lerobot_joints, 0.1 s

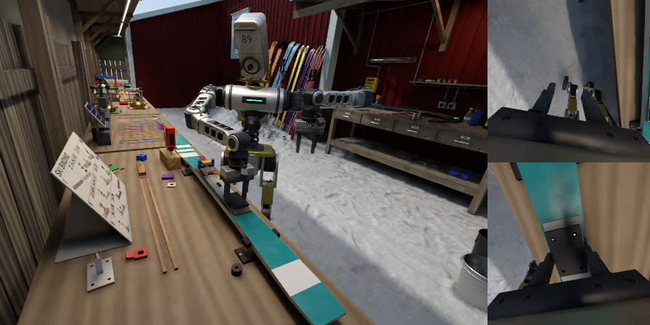R joints 78 6 -86 52 -101 86 16, 553 -41 94, -1 -1 -100, 51 -86 0, 57. L joints 105 59 -97 121 -81 91 -118, 370 222 234, 0 0 -100, 0 -100 0, 50. Torso joints 458. Base. Camera 1296 -3 515, -93 -2 -36, -5 100 6
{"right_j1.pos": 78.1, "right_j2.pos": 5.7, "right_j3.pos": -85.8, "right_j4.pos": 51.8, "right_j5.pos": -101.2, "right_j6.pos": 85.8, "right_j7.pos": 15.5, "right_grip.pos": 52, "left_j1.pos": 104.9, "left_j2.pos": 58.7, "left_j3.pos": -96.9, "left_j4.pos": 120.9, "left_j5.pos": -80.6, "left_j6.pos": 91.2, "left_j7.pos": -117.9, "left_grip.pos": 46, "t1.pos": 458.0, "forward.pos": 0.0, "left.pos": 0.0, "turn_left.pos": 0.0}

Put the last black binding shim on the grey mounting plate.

{"right_j1.pos": 77.1, "right_j2.pos": 5.3, "right_j3.pos": -86.2, "right_j4.pos": 50.9, "right_j5.pos": -101.6, "right_j6.pos": 84.6, "right_j7.pos": 15.2, "right_grip.pos": 42, "left_j1.pos": 104.9, "left_j2.pos": 58.8, "left_j3.pos": -96.9, "left_j4.pos": 121.0, "left_j5.pos": -80.6, "left_j6.pos": 91.1, "left_j7.pos": -117.9, "left_grip.pos": 46, "t1.pos": 458.1, "forward.pos": 0.0, "left.pos": 0.0, "turn_left.pos": 0.0}
